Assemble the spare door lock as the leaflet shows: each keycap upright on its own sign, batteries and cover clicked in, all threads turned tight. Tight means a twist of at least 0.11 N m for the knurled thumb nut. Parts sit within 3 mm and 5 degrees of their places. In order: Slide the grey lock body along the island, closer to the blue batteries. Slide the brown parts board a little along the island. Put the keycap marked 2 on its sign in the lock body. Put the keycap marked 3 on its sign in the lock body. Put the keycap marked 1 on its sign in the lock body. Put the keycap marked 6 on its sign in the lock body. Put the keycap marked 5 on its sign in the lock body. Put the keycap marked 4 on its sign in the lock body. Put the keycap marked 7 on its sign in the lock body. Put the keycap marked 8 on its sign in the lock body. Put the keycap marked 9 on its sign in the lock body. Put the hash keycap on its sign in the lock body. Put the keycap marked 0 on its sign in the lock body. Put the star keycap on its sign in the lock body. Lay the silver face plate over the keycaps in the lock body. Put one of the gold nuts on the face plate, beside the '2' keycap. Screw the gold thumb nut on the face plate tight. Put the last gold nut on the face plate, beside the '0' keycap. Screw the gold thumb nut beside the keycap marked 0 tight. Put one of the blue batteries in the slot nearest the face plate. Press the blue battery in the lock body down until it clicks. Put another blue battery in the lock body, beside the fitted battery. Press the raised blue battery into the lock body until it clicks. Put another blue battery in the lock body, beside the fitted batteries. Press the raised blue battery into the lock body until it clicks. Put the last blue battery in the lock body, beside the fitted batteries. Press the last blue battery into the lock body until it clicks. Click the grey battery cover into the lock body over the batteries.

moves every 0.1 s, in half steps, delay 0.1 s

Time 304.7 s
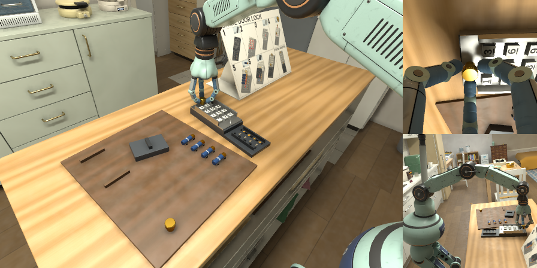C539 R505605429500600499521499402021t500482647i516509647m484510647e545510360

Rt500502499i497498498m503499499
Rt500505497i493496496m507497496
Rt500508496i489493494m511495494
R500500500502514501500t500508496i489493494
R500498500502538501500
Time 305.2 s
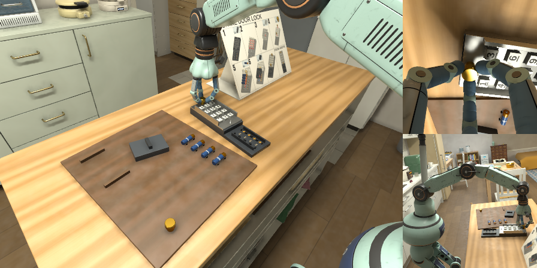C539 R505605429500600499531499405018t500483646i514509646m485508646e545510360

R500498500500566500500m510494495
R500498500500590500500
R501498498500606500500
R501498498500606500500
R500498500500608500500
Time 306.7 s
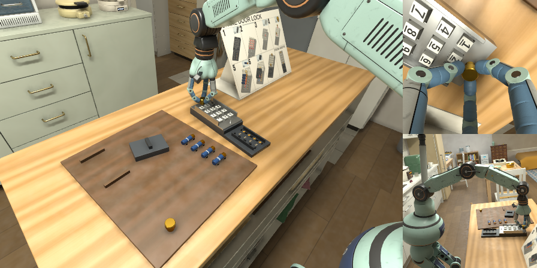C539 R505605429500600500435501576017t500484646i515508647m486509646e545510360

R502500501500610500500
R502500501500608500500
R502498501500608500500
R500500500500608500500
R501500498500608500500
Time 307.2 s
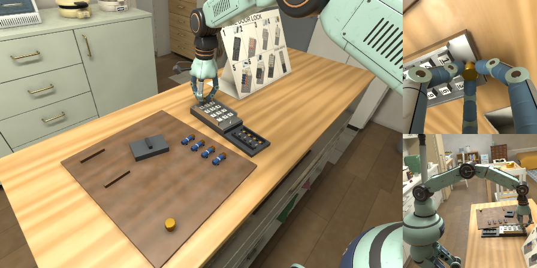C539 R505605429500600500534500594017t500483646i515508647m486508646e545509360

R503498500500610500500
R502500501500610500500
R500500500500608500500
R501500498501608498500
R501500498501610498500
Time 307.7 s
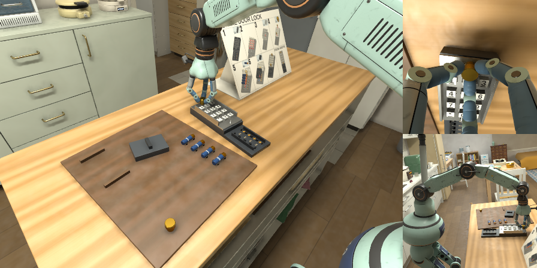C539 R505605429500600499598500519017t500483646i515508646m486508646e545510360

R500500500500608500500i488496494m509494495
R502500501500596500500t500504499i494498498m504497498
R503500500500576500500t500499500i500499500m501500500
R501500498500536500500t500498500i502501500m499501500
R500500500500482500500t500496500i504502500m497502500
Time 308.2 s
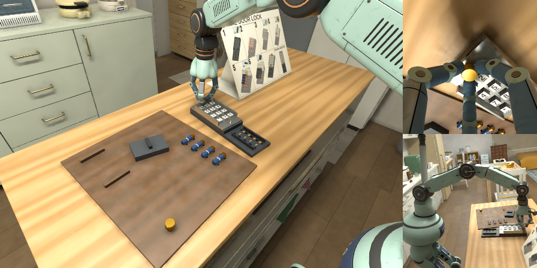C539 R505605429500600500574500433018t500482647i515508647m485508646e545509360

R500500500500434500500
R500500500500402500500
R500500500500388500500i502502500m499501500
R500500500500384500500m499501500
R500500500500384500500
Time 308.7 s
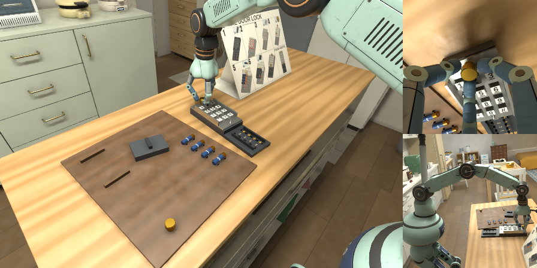C539 R505605429500600500599500489026t500479647i519510647m482510646e545509360

R500498500500382500500t500499500
R500498500500384500500
R500500500500382500500
R500500500500384500500
R500500500498382499500
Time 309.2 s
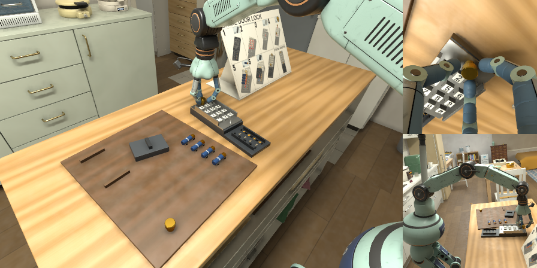C539 R505605429500600500554500584028t500478647i519511647m481511646e545509360

R500500500498384499500
R500500500500382500500
R500500500500382500500
R500500500500384500500
R500500500498386499500
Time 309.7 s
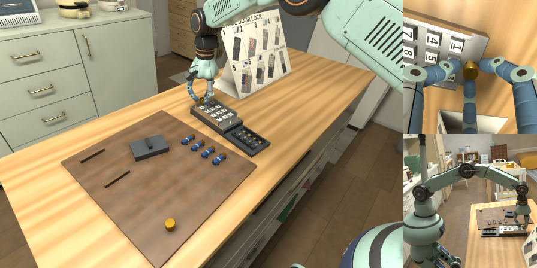C539 R505605429500600500446500584028t500478647i519511647m481511646e545509360

R500500500498382499500
R500500500500384500500
R500500500500384500500
R500500500500384500500
R500500500500382500500
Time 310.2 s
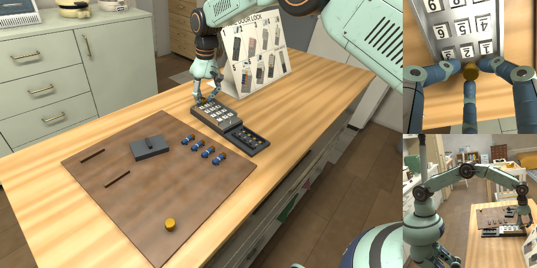C539 R505605429500600500401500490028t500478647i519511647m481511646e545509360

R500498500500384500500
R500500500500382500500
R500500500500382500500
R500500500500382500500
R500500500500394500500t500505500i496498500m504498500
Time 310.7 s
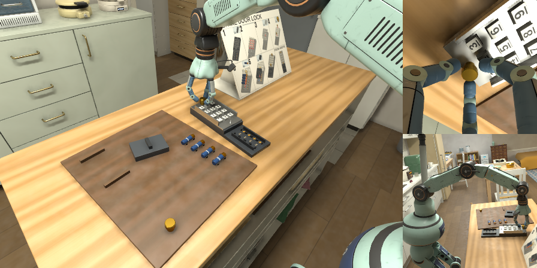C539 R505605429500600500465500406028t500478647i519511647m481511646e545509360

R500500500500418500500
R500500500500448500500t500505500i496498500m504498500
R500500500500476500500t500505500i495498500m504498500
R500500500t500501500i495498500m500501500
Ri495497500
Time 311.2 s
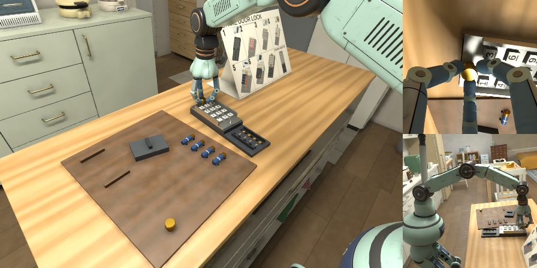C539 R505605429500600500531500405020t500482647i515509647m484509647e545509360

Rt500504498i497498498m505497498
R500500500500514500500t500508496i493496495m510494495
R499500502500538500500
R500500500500566500500m508494496
R500500500500592500500
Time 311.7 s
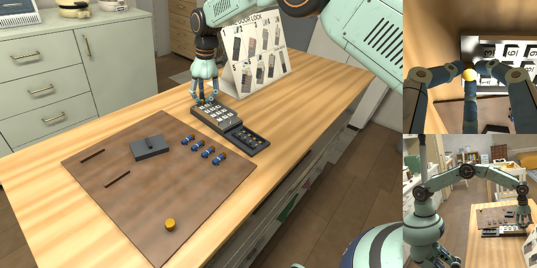C539 R505605429500600499511499401017t500484646i514508646m486510646e545509360

R500500500500606500500i492496496m508493496
R500500500501608498500t500508497i491495495m509492495
R500500500501608498500t500509497i490495495m510491495
R500500500500606500500i489494494m510491494
R500500500500608500500t500509496
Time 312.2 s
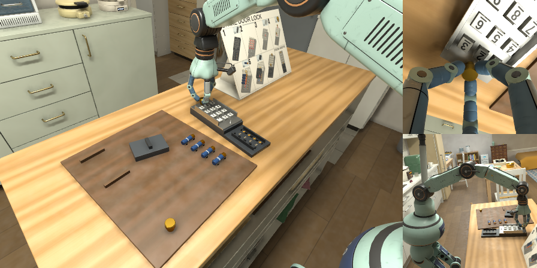C539 R505605429500600500422500437017t500484647i514508646m486509646e545509360

R502500501500608500500
R502500501500610500500
R502500501500610500500
R502500501500608500500
R502500501502608501500
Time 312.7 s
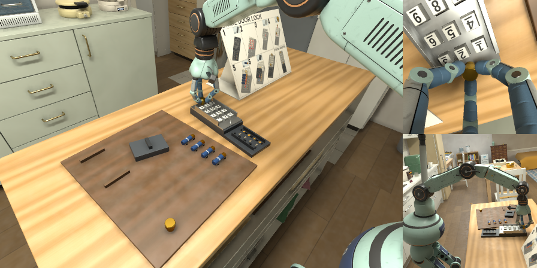C539 R505605429500600500406500535017t500484647i514508646m486509646e545509360

R502500501502610501500
R502500501500610500500
R502500501500608500500i488495494m509490494
R502500501500608500500
R502500501500608500500
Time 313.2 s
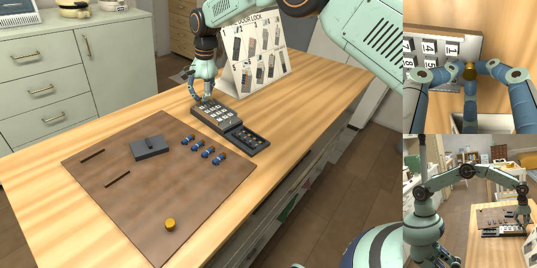C539 R504605429500600500483500599017t500484647i514508646m486509646e545509360

R503500500502606501500
R503500500502608501500
R503500500500610500500
R503500500500610500500
R503500500500608500500
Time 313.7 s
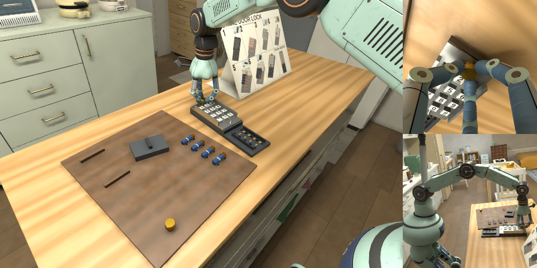C539 R504605429500600500576500565017t500484647i514508646m485509646e545509360

R501500498500608500500
R501500498500608500500
R501500498500610500500
R501500498500610500500
R500500500500598500500t500505498i494498498m505495498
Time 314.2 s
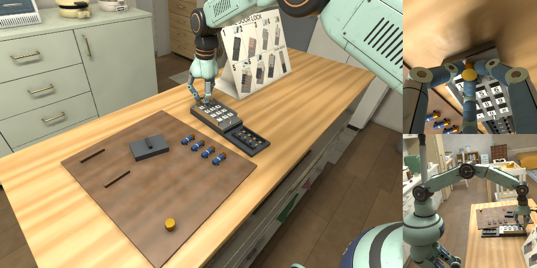C539 R505605429500600500594500467017t500484647i514508646m485508646e545509360

R500500500500576500500t500501500i500500501m501500500
Rt500498500i502501500m498501500
R500500500500482500500t500496500i504502500m497502500
R500502500500434500500t500496499m496501499
R500500500501404498500t500497500
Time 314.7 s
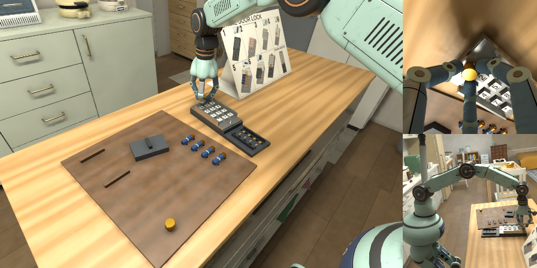C539 R505605429499600500581500441023t500481647i516509646m483510647e545509360

R500500500501390498500t500498500i502501500m499500500
R500500500500384500500i501501500
R500500500498384499500i501501500m500500501
R500500500498386499500
R500500500499386502500
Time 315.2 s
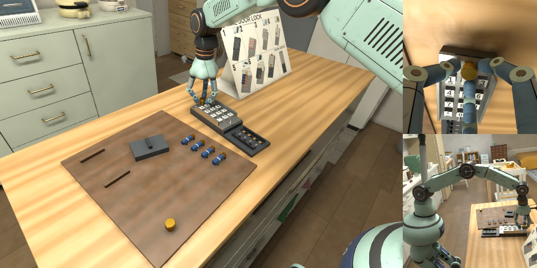C539 R505605429501600500591500542028t500478647i519511647m481511647e545509360

R500500500499386502500
R500498500500384500500
R500500500500384500500
R500500500500384500500
R500500500500384500500
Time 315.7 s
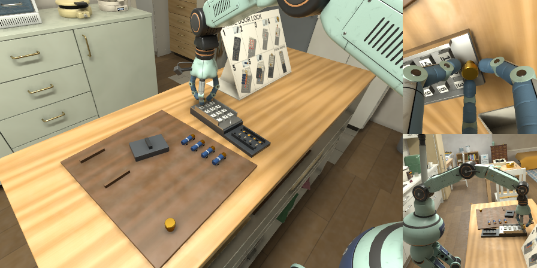C539 R505605429500600500504500600028t500478647i519511647m481511647e545509360

R500500500500386500500
R500500500500386500500
R500500500500384500500
R500500500500386500500
R500500500500384500500
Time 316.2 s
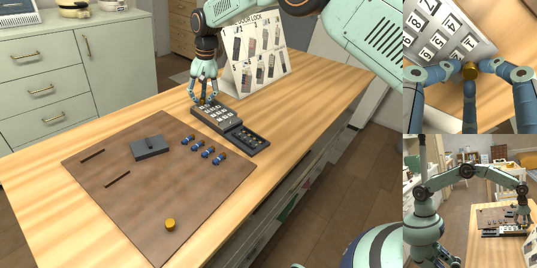C539 R505605429500600500413500549028t500478647i519511647m481511647e545509360

R500500500500384500500
R500500500501384498500
R500500500501386498500
R500498500498398499500t500505500i496497500m505497500
R500500500498418499500
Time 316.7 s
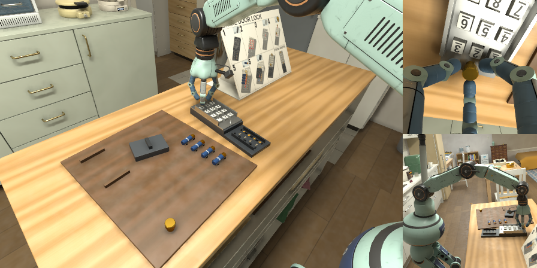C539 R505605429500600500416500445028t500478647i519511647m481511647e545509360

R500500500500446500500t500506500i495497500m506497500
R500500500500478500500t500506500i495498500m502500499
Rt500501499i498499499m503499498
Rt500504498i494497497m508497496
Rt500506497i492494495m512495495
R500500500502512501500t500510495i487492492m516492492
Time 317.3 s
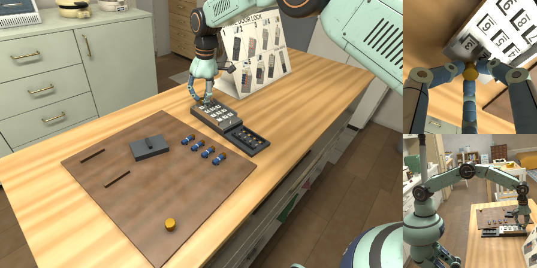C539 R505605429500600500439500421019t500483647i515509647m484508647e545510360

R500500500502532501500t500514492i482489488m521489488
R501498498500558500500t500514492i481489488
R501498498500580500500t500514493i481490489
R498498499500590500500t500515492i480489488m521489487
R498498499500594500500t500517491i478488486m523487485
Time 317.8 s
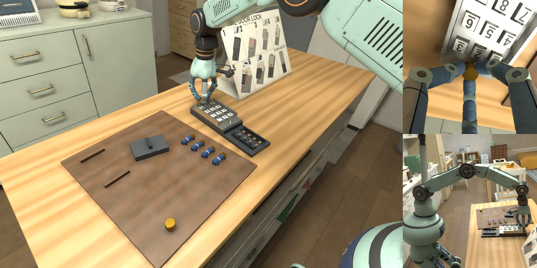C539 R505605429500600500412500453016t500485646i515508646m486508647e545509360

R500498500500598500500t500519490i475487484m526486483
R500498500500596500500t500520489i474486482m526485482
R500498500500594500500
R498498499500596500500
R498498499500596500500
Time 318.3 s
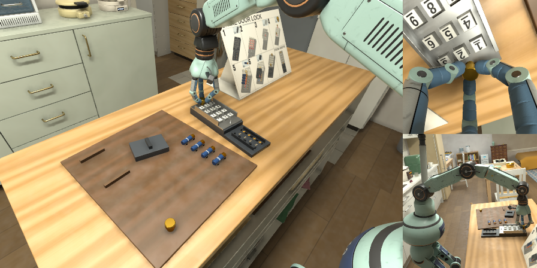C539 R505605429500600500408500540015t500485646i515507646m486507646e545509360

R500498500500594500500
R500498500502596501500
R500498500502594501500
R500498500500584500500
R500498500500568500500
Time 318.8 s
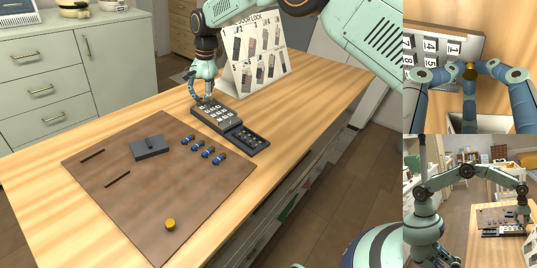C539 R505605429500600500476500597015t500485646i514507646m486507646e545509360

R500498500500550500500
R500498500500536500500t500517491i476488485m523487485
R500498500500534500500t500514493i481491489m519490489
R500498500502542501500
R500498500502548501500
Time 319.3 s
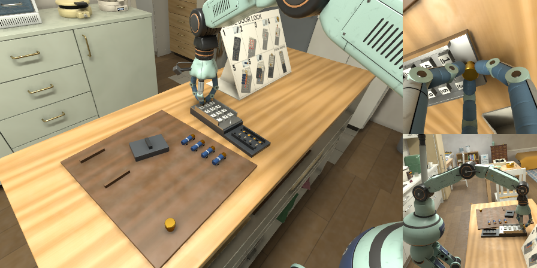C539 R505605429500600500524500597016t500485646i515508646m486507646e545509360

R500498500500548500500
R500498500500548500500
R500498500500548500500
R500498500500548500500
R502498501500550500500
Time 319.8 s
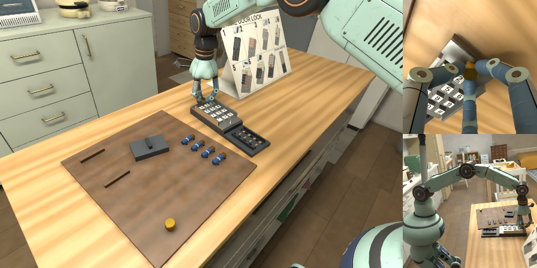C539 R504605429500600500565500576016t500485646i515507646m486508647e545509360

R502498501500550500500
R500498500500548500500
R500498500500548500500t500516492i477491487m520487487
R502498501500548500500t500515492i478492488m518487488
R502498501502550501500t500514493i479493489m517487489
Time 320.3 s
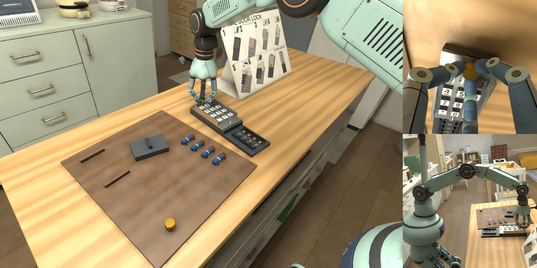C539 R504605429500600500592500538016t500485646i515506646m487509646e545509360

R502498501502550501500t500515492i477493487m518486487
R502498501500542500500t500517491i475492485m521484485
R502498501500528500500t500519489i472491483m523483483
R500500500500494500500t500520489i471490482m523482482
Ri471491482
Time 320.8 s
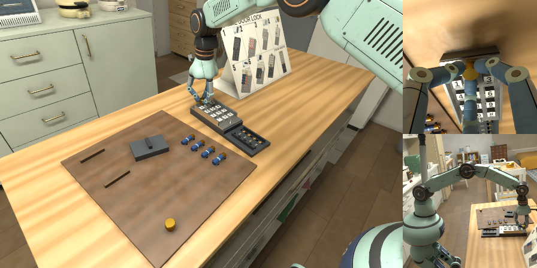C539 R504605429500600500600500499016t500485646i515506646m487509646e545509360

Rm523481482
hold
hold
R500500500500510500500
R500500500500520500500
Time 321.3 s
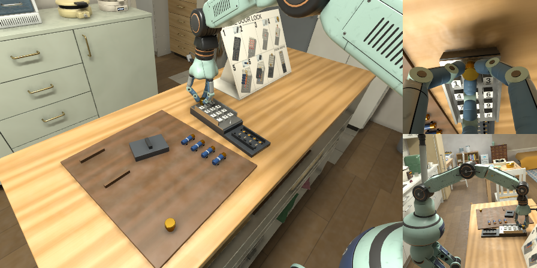C539 R504606429500600500600500505015t500485646i515507646m487508646e545509360

R500500500500522500500
R500500500500522500500
R500500500500514500500
Rt501520489i470492482m522480482
hold
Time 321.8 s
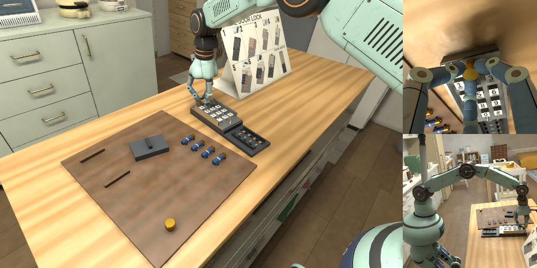C539 R504606429500600500599500489015t500485646i515506646m487509646e545509360

hold
Rt500510495i484495492m512489492
Rt500499500i500499500m501500500
Rt500498500i502501500m498501500
Rt500496500i503502500m496502500
Rt500494500i504505500m493503500
Rt500493500i504506500m493502500
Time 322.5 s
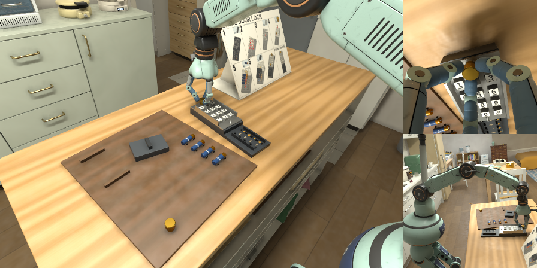C539 R504605429500600500599500489021t500482646i518507646m485510647e545509360

Rt500496500i502504500m496501500
hold
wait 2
R500496500
R500492500
R501480498
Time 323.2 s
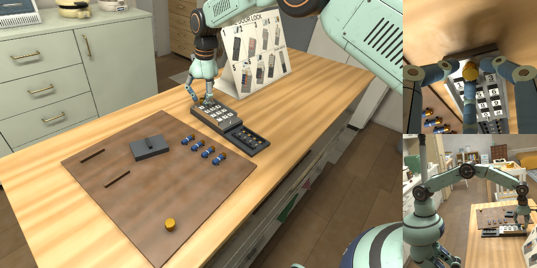C539 R504605429500600500599500489032t500476646i521512646m479512647e545509360

R501462496500498500500
R497462479500488500500
R492478450500472500500
R487492416500452500500
R483498389500436500500
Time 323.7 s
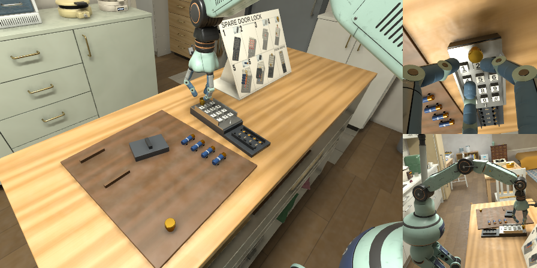C539 R504598424499600500600501500032t500476646i521512646m479512647e545500355

R481498375500430500500
R480498371498428499500
R479500368498426499500
R479500368498424499500
R479500368498424499500
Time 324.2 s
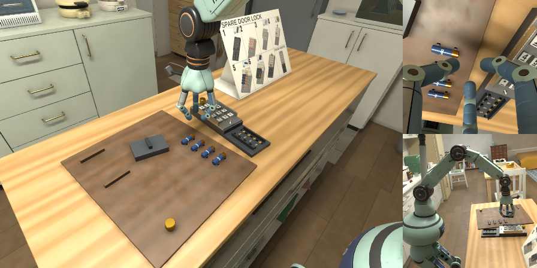C539 R499598390500600501579500562032t500476646i521512646m479512647e544481338

R481500370498426499500
R481500370498426499500
R478500370497426500500
R478500370497426500500
R480500371498426499500
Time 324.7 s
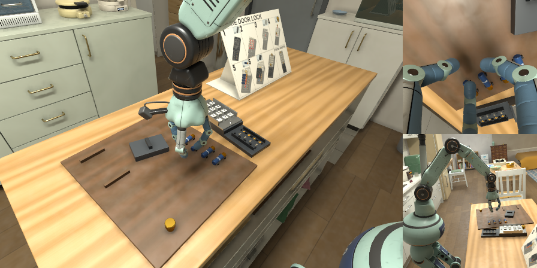C539 R493598353500600501517499598032t500476646i521512646m479512647e543471321

R478502373498428499500
R480504374497430500500
R483514392497438500500
R486530426498456499500
R490538455500474500500
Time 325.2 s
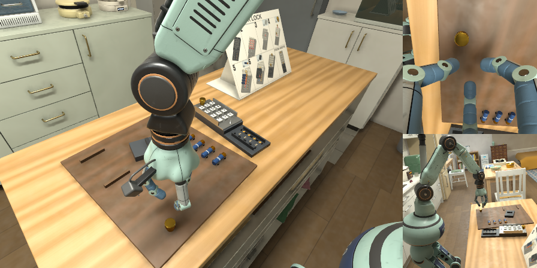C539 R488599319500600501452499588032t500476646i521512646m479512647e540467307

R497534482499490502500
R500522497
hold
hold
hold
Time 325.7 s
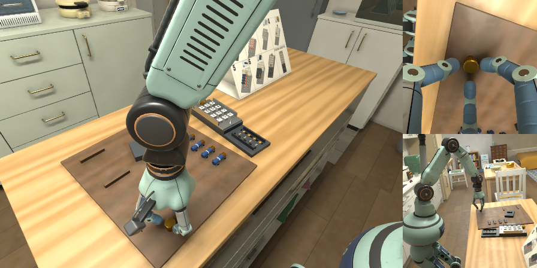C539 R487606314500600500442500582032t500476646i521512646m479512647e535471306

hold
R500506500
R497514500
R497524500
R497530500
R497524500
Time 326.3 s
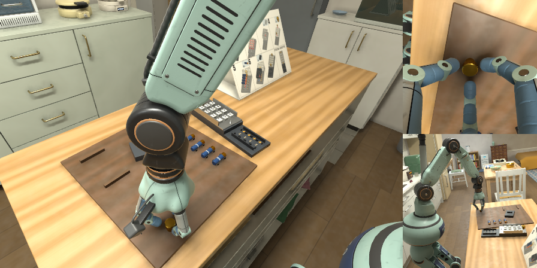C539 R487609314500600500442500582032t500476646i521512646m479512647e532473307

R498516499
hold
R500502500
Rt500504500i496498500m504497500
hold
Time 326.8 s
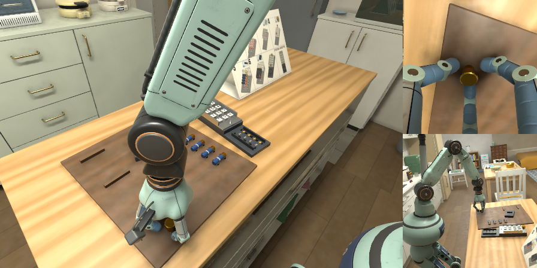C539 R487613314500600500442500582032t500476646i521512646m479512647e530475307

Rt500504500i496498500m504497500
Rt500504500i496498500m505498500
Rt500504500i496498500m505498500
Rt500504500i496498500m505498500
Rt500499500i496497500m500500499
